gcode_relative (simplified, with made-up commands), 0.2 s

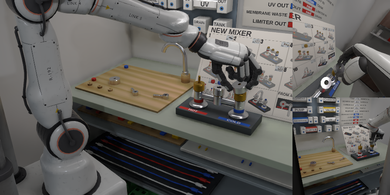R 594 -194 150, 30 -15 -94, 53 -80 30, 40, tips 22 35 176, 34 97 178, 9 97 178, -14 57 87, -30 57 79. Base. Camera -274 -738 587, 59 68 -43, 74 -67 -4

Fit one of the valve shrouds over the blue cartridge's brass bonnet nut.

G91 G1 X0.0 Y0.0 Z0.0 A0.0 B0.0 C0.0 S25.7
M100 (ring) 0.1 0.9 -2.7
M100 (little) -0.7 1.0 -2.4
